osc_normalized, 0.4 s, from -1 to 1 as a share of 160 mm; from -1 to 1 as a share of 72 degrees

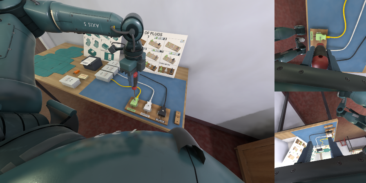R 456 -359 246, 1 66 -75, -100 0 -1, 44. L 388 168 195, 0 1 -100, 98 -18 -1, 33. Base. Head 23 49. Camera 102 31 482, 61 26 -75, 39 -92 0

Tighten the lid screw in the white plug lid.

[0.000, 0.000, 0.000, 0.000, 0.000, 0.000, 0.19, 0.000, -0.089, 0.019, 0.000, 0.000, 0.452, 0.99, 0.000, 0.000, 0.000, 0.000, 0.000]
